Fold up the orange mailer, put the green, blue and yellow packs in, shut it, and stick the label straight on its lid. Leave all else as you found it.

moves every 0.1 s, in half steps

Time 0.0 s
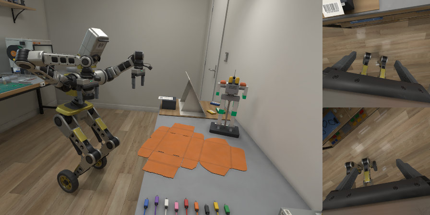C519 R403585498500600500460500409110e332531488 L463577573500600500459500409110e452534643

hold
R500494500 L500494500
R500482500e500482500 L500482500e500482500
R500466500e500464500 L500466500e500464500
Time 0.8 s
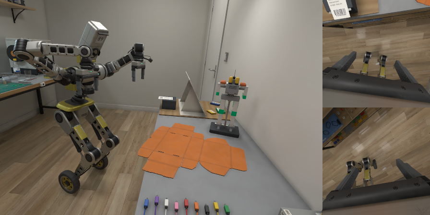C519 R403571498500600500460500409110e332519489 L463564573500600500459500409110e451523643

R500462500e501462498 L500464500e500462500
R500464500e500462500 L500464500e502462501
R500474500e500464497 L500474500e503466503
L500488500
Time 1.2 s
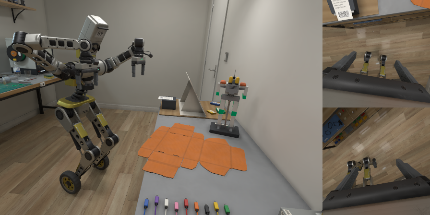C519 R403564498500600500460500409110e332511488 L463557573500600500459500409110e452515643

hold
hold
L500498500
hold
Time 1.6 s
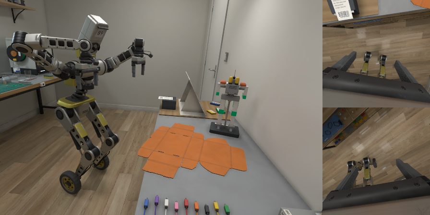C519 R403565498500600500460500409110e332511488 L463557573500600500459500409110e452515643

L505504504500500500492
L521518515
L544534528500500500460
L563548539500500497460
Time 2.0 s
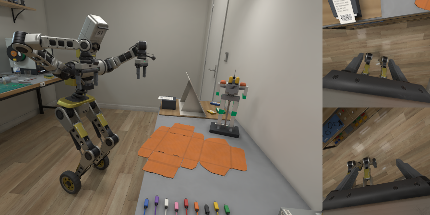C519 R403565498500600500460500409110e332511488 L470563578500600500459500409062e453517646

L574558548498500496460
L579564552495500493460
L580564551495500491460e512532546
L580564551498500490478e508530540
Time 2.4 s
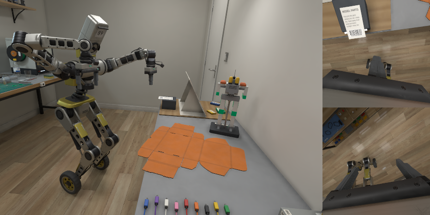C519 R403565498500600500460500409110e332511488 L487577589506600497459500409000e457525656

L577560548498500490500e508532535
L564552542496500492500
L547538531498500493500
L524518515
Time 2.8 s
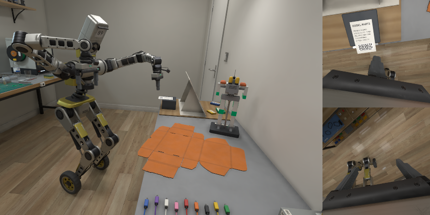C519 R403565498500600500460500409110e332511488 L500587597511599495459500409000e459531662

L507506504
hold
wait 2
R498500499
R498498493501504498500
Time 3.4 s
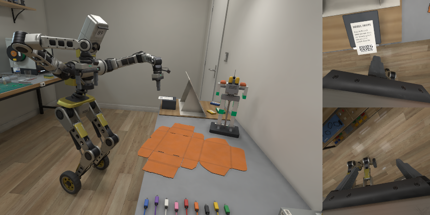C519 R403565498500600500459500409110e332511488 L500587597511599496459500409000e459532662

R496498486503506497500
R492500481504510495500e481510498
R492500475505512494500e474512497
R490500471508514491500e471520494
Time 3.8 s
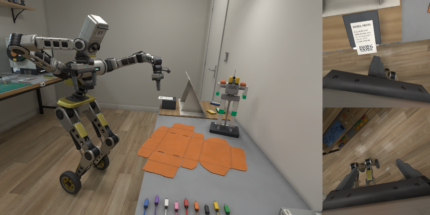C519 R402564493505600503452505412110e328513487 L500587597511599495459500409000e459532662

R488504467509516489500e468526492
R486508463509518489500e466532490
R485510462512520489500e466538490
R486516460515520489500e466544490
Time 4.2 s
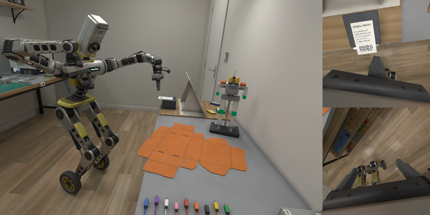C519 R399566486513599510443516420110e320520485 L500587597511599495459500409000e459532662

R488522461517520488500e470550489
R491528467517520488500e473554488
R496534471517518488500
R503540477520516488500
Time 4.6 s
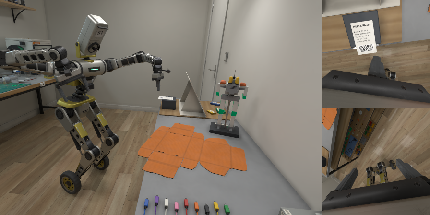C519 R397572479525595520434532432110e314533483 L500587597511599495459500409000e459532662

R513544485525512489500e497568485
R522548492523510491500e508570484
R533552501522506492500e521572481
R544552513521502494500e531572484
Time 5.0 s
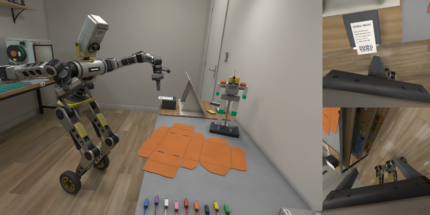C519 R402582477534588535432548445110e316549479 L500587597511599496459500409000e459532662

R553550523519498495500e542564483 Le500500500
R561546532517494496500e554554485
R574540545514488496500e570546485
R576536552511486499500e574538489
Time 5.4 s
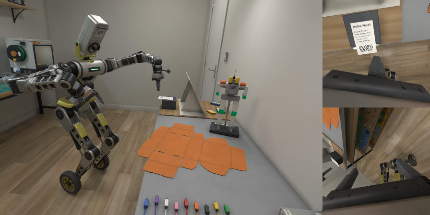C519 R415593484534581548436557448110e328561476 L500587597511599496459500409000e459532662

R576528555507486501500e579526492
R575522560500482503500e585510495
R573514560495480503500e587498499
R568508559490482502500e584486502
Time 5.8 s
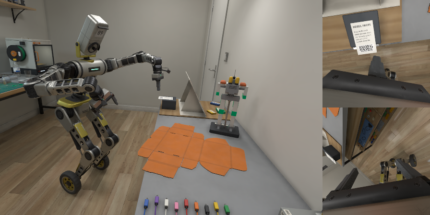C519 R432598496526581553443557441110e347564474 L500587597511599496459501409000e459532662

R562504557486482504500e580476506
R557500550482482503500e579468511
R552496540479484503500e574458514
R546494533476486504500e568452518
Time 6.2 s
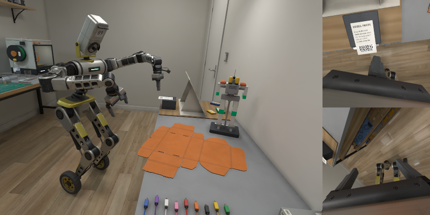C519 R446598508515589543451545425110e364557477 L500587597511599496459501409000e459532662

R542490524472486503500e562448522 Le498496499
R537488518470488501500e555442525
R532484508470492501500e546446525
R528480500472494500500e536448525
